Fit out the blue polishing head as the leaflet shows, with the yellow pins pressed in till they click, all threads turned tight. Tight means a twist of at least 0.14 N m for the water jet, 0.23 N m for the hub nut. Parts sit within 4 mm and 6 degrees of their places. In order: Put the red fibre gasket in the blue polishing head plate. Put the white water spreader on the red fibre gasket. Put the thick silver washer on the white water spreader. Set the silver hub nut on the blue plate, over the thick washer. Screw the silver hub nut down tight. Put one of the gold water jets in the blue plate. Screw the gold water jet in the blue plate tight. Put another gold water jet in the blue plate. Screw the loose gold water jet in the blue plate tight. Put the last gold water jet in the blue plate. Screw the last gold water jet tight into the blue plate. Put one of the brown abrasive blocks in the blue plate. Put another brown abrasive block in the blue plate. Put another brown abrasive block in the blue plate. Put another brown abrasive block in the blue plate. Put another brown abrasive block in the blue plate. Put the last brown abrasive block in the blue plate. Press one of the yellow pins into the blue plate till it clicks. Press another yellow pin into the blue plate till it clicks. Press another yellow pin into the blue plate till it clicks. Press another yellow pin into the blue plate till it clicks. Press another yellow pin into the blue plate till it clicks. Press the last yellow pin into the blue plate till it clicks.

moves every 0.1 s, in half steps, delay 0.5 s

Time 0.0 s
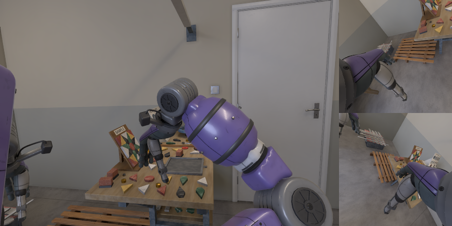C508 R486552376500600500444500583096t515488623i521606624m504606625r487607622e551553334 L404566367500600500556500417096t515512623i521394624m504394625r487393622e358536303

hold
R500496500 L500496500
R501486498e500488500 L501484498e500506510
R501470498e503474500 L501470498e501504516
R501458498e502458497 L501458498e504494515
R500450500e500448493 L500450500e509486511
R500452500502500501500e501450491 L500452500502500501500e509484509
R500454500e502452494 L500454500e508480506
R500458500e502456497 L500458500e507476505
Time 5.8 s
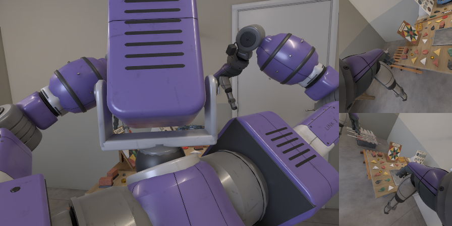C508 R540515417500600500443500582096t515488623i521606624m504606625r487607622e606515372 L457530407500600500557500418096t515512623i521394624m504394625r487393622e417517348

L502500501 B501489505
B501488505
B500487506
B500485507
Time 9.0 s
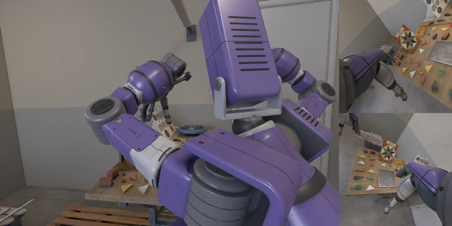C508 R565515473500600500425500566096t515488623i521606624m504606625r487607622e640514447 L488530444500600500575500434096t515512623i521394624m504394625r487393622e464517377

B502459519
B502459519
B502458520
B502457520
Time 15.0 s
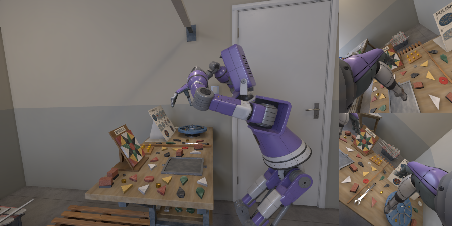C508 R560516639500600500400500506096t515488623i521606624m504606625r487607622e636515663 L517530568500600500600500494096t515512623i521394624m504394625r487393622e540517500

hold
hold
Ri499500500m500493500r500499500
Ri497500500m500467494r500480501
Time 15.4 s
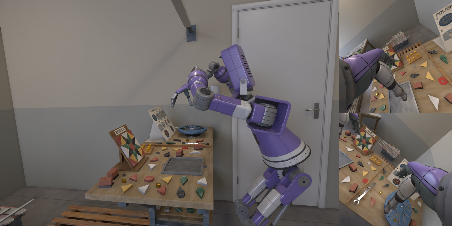C508 R559516640500600500400500505096t515488623i521606624m504606625r487607622e635515665 L517530569500600500600500495096t515512623i521394624m504394625r487393622e540517500

Ri495500500m501445473r501448487
Rm502451457r502439457
Ri497500500m502475462r502461448
Rm501493480r502488463
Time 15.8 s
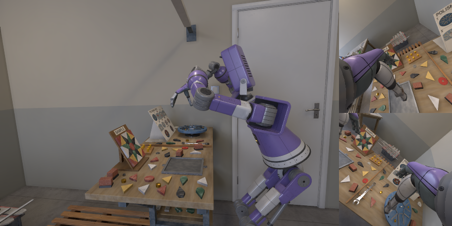C508 R559516640500600500400500505096t515488623i521606624m504606625r487607622e635515665 L517530569500600500600500495096t515512623i521394624m504394625r487393622e540517500

Rm500498493r501498488
Rm500499495r500500495
R498504499t500502501i500493502m500500496
R490524490t500508501i500488501
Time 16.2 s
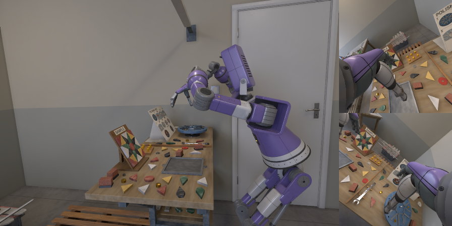C508 R559516640500600500400500505072t515488623i516604624m505547590r489544592e635515665 L517530569500600500600500495096t515512623i521394624m504394625r487393622e540517500

R477550481500498500500t500512501i500485498
R462578471500496500500t500513501i500489494
R452596464500496500500
R451606458500496500500i500496493
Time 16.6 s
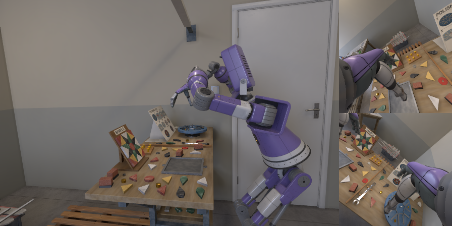C508 R559516640500600500400500505071t515488623i515605624m506543576r490540568e635515665 L517530569500600500600500495096t515512623i521394624m504394625r487393622e540517500

R450608457500494500500t500501497
R448606456499494502500t500505492
R448610456500494500500
R450608457500496500500t500504493
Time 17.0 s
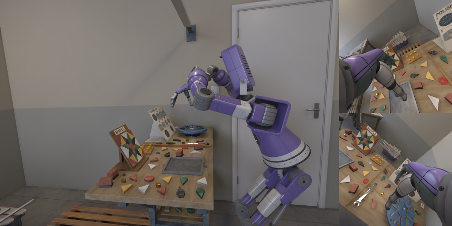C508 R554528635500600500400500503048t515502627i515587621m506544574r490540566e629523668 L517530569500600500600500495096t515512623i521394624m504394625r487393622e540517500

R448608459500496500500t500502499i500497499
R447610458499494502500t500506501i501493499m500500498r500500498
R450608457t500501498i500501500m501500500r501500500
R450608457502496501500m500500501
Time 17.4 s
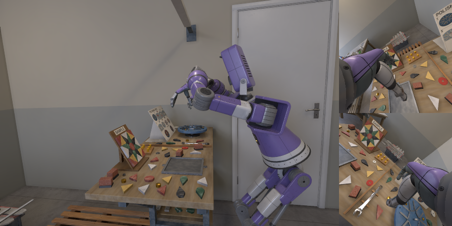C508 R543551626500600500400500500041t516507620i515583615m506544574r490540566e619534670 L517530569500600500600500495096t515512623i521394624m504394625r487393622e540517500

R448610459502496501500i499504500m500500501r500500501
R457602467500496500500
R468592475500496500500
R482572487
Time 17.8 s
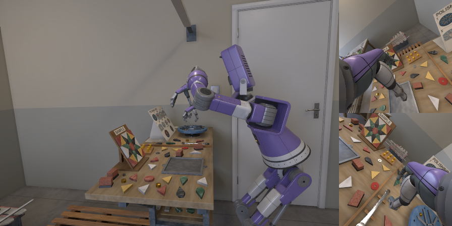C508 R532573617500600500400500496034t516512618i516579615m506544573r490540565e606552668 L517530569500600500600500495096t515512623i521394624m504394625r487393622e540517500

R492552494
R498528499
hold
hold
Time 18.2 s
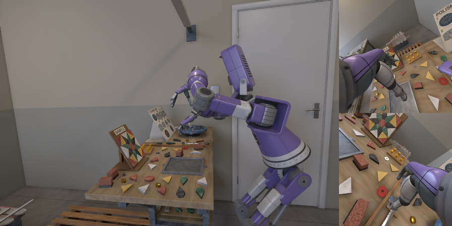C508 R523595609501600500400501493038t516511615i515583615m506544574r490540566e598568662 L517530569500600500600500495096t515512623i521394624m504394625r487393622e540517500

hold
R500518503
R502534504
R502540501
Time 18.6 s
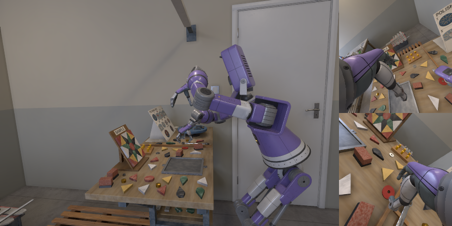C508 R521605607500600500400500492038t516511615i515583615m506544574r490540566e599571661 L517530569500600500600500495096t515512623i521394624m504394625r487393622e540517500

R502534501
R500520500499500502500
hold
hold
hold
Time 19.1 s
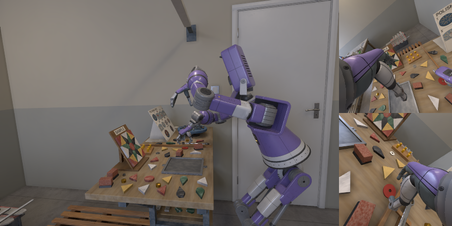C508 R521609608501600500400501492038t516511615i515583615m506544574r490540566e601572661 L517530569500600500600500495096t515512623i521394624m504394625r487393622e540517500

R500502500
R500506500
R500510500
R500512500
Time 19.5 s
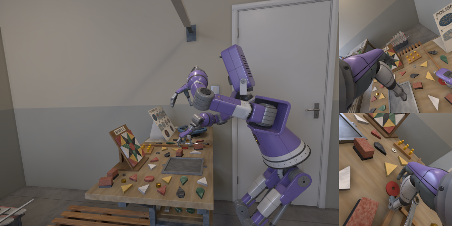C508 R521613608500600500400500492038t516511615i515583615m506544574r490540566e602573661 L517530569500600500600500495096t515512623i521394624m504394625r487393622e540517500

R500512500
R500512500
R500500500t499500500
hold
hold
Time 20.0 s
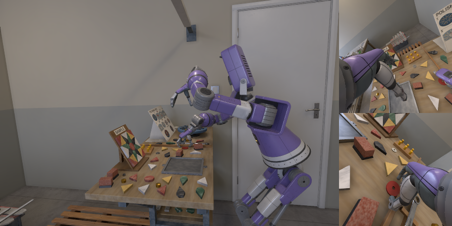C508 R521614608500600500400500492038t516511615i515583615m506544574r490540566e602573660 L517530569500600500600500495096t515512623i521394624m504394625r487393622e540517500

hold
hold
hold
R500502500t501503494i501496494
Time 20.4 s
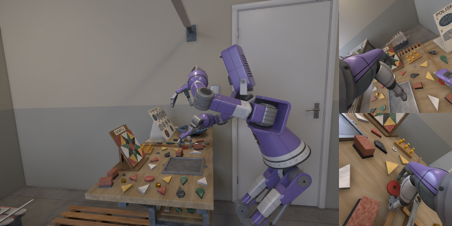C508 R521615608500600500400500492038t515511614i515583615m506544574r490540566e602574660 L517530569500600500600500495096t515512623i521394624m504394625r487393622e540517500

R500506500t501505493i501495493
R500508500i501495494
R500510500t501504497i501495498
R500508500t500505499
R502506501t500505499i501495500
R502504501t500505500i501495500
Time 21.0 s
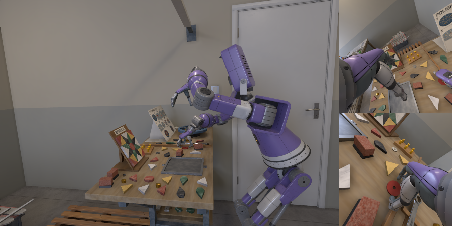C508 R521615608500600500400500492034t515513611i515580611m506544574r490540566e602574660 L517530569500600500600500495096t515512623i521394624m504394625r487393622e540517500

Rt499499500i500499500
R500502500t499502499i500497499m500500499r500500499
Rt499503499i500496499m500500497r500500497
hold
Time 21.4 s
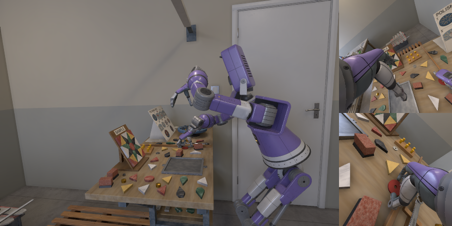C508 R521616608500600500400500492026t517518607i517575607m506544574r490540566e603574660 L517530569500600500600500495096t515512623i521394624m504394625r487393622e540517500

Rt500504499m500500497r500500497
Rm500500497r500500497
Rm500500497
hold
R499500502m500500498r500501499
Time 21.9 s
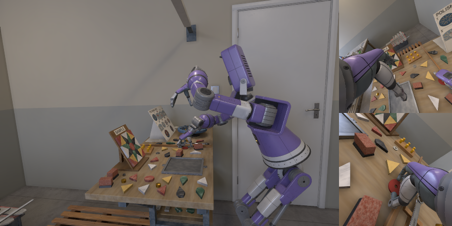C508 R522617608500600500400500492025t517519607i517574607m506544572r490540564e603574660 L517530569500600500600500495096t515512623i521394624m504394625r487393622e540517500

R499496502
R500492500
R500488500t499504499i501495499r500501499
R500484500i501494498m500501498r500501498
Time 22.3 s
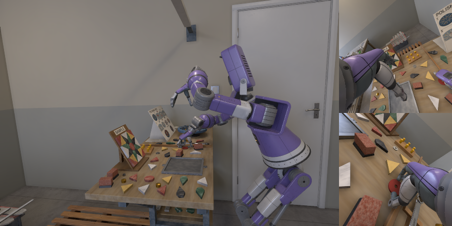C508 R522617608500600500400500492024t517519607i516574607m506544568r490540561e603574660 L517530569500600500600500495096t515512623i521394624m504394625r487393622e540517500

R500476500t499502500i500496499
R500458500m500500499
R500440503500502500500
R504424515500508500500m500499501r500500501
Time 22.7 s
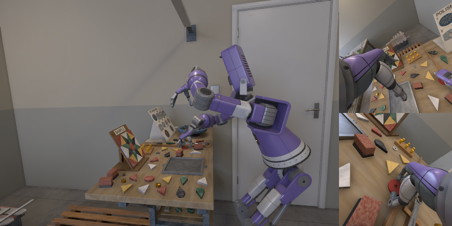C508 R522615608500600500400500492024t517520606i516574608m506544567r490541560e602574660 L517530569500600500600500495096t515512623i521394624m504394625r487393622e540517500

R509420536501518498500
R518432569501538498500
R526446599500554500500
R533454613500562500500
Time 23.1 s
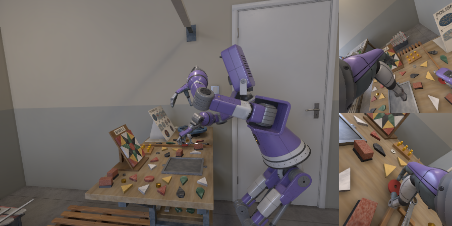C508 R522607608500600500400500493025t516519607i516573608m506544566r490542558e601571661 L517530569500600500600500495096t515512623i521394624m504394625r487393622e540517500

R534454619500566500500
R532460618500566500500
R531464622501568498500t500503499
R532474621501566498500e542398500
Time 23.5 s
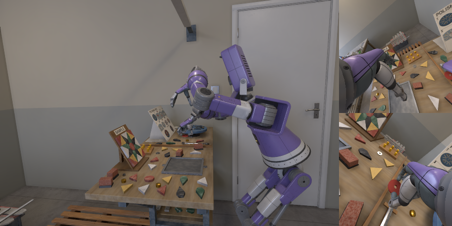C508 R525593621500600500402500518024t516519607i516573608m506544566r490542559e605561666 L517530569500600500600500495096t515512623i521394624m504394625r487393622e540517500

R533482623500566500500e533424494
R535490627500570500500e522450493
R533496626501570498500
R533500626501570498500t501504499i501496499m500501499r500500499
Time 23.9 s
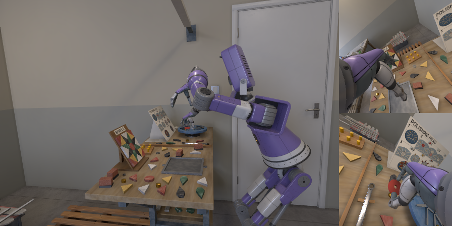C508 R532584647500600500421500562024t516519607i516573608m506544566r490542559e617538670 L517530569500600500600500495096t515512623i521394624m504394625r487393622e540517500

R533504623503568500500t501505498i501495498m500501498r500500498
R532512611503562500500m500501498r500501498
R526524592501550498500t500506498i501494498m500500498r500501498
R516536558501532498500i501493498
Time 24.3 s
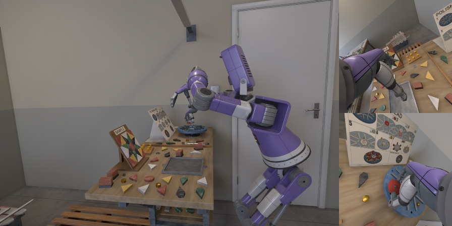C508 R538581673500600499460501592024t516519607i516573608m506544566r490542559e622526669 L517530569500600500600500495096t515512623i521394624m504394625r487393622e540517500

R507542525501514498500m500500499
R502528504t499505499i500494498
R500512500t499503499i500496499
Ri500497499m500500501r500499501
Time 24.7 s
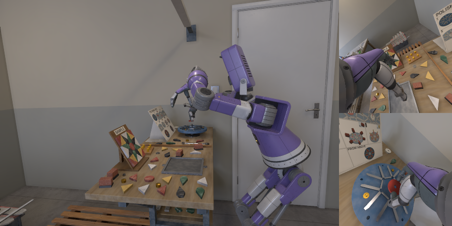C508 R545583696500600500503500600025t517519607i517573608m506545564r490543557e620531670 L517530569500600500600500495096t515512623i521394624m504394625r487393622e540517500

Rm500500502r500499502
Rt500502499m500499503
R500502500
R502504501
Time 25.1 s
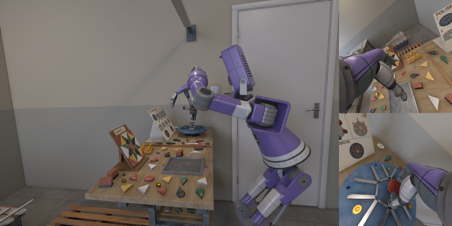C508 R546588700500600500510500600025t517519607i516573608m506545563r490543556e619534670 L517530569500600500600500495096t515512623i521394624m504394625r487393622e540517500

R502508501
R500510500
R500512500
R500512500
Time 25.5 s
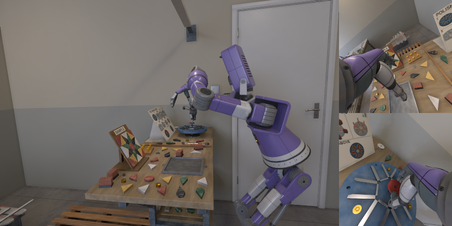C508 R546589699500600500510500600024t517520607i516574608m506544566r490542558e619534670 L517530569500600500600500495096t515512623i521394624m504394625r487393622e540517500

R500510500
R500512500
R500512500
R500512500
